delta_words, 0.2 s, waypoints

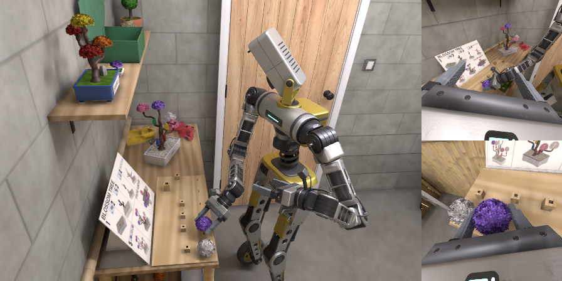R -5 968 907, -66 58 -48, -58 0 81, 70. L 209 650 797, -71 19 67, 70 31 65, 110. Base. Camera 1034, 2 51 86, 100 -3 0

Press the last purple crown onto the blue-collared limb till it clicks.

R left 12 up 37 away 21 tipaway 1 cw 4 tipright 1 close 10 L right 0 B500500500
